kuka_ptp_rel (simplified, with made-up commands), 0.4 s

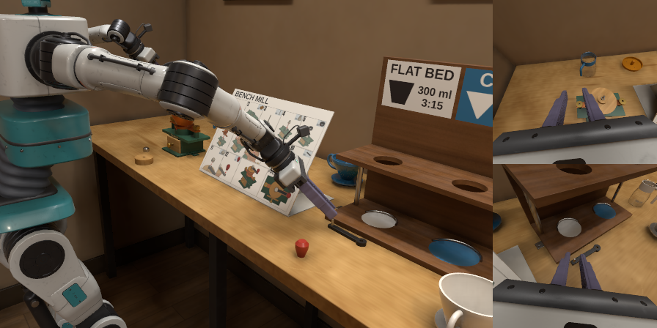R joints 82 73 -110 96 -149 56 97, 537 -562 50, 51 -49 -71, -69 -73 0, 24. L joints 84 61 -75 124 -128 81 66, 553 261 253, 70 4 -71, 6 -100 0, 38. Torso joints 372. Base. Camera -198 -1109 492, 61 72 -34, 77 -64 3

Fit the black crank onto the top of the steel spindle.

R: PTP_REL {A1 -2.73, A2 -2.57, A3 -0.16, A4 -4.81, A5 -1.02, A6 -3.21, A7 1.58}
